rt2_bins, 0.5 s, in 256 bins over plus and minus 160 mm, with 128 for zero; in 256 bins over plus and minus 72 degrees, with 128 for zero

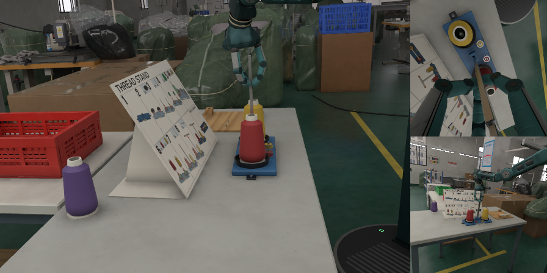R 588 -123 953, -11 10 -99, 2 99 10, 1, tips 0 -6 147, 12 7 152, -6 3 148. Base. Camera 1173 773 1145, -43 -85 -30, -89 46 -6

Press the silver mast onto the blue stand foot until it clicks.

0 128 128 152 128 128 128 174 128 128 128 128 128 128 128 128 128 128 128 128
